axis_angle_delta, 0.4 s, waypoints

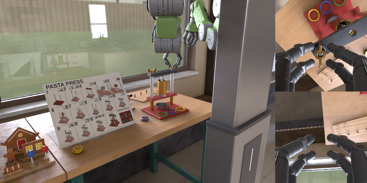R 536 -513 384, 24 -3 -97, 9 100 0, 22, tips 18 -19 146, 18 19 147, -18 19 147, -18 -19 147. L 442 -236 281, -1 0 -100, 59 80 -1, 23, tips 18 18 147, 18 -20 147, -18 -20 146, -18 18 146. Base. Camera -466 766 509, 75 -60 -28, -63 -78 -2

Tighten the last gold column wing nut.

right position: 0.0 0.0 0.0; gripper: 2.3; index: 0.0 0.0 0.0; middle: 0.0 0.0 0.0; ring: 0.0 -0.1 0.0
left position: 0.0 0.0 2.9; gripper: 2.2; thumb: 0.0 0.0 0.0; index: 0.0 0.2 0.0; middle: 0.0 0.1 0.0; ring: 0.0 0.1 0.0
base: 0.0 0.0 0.0
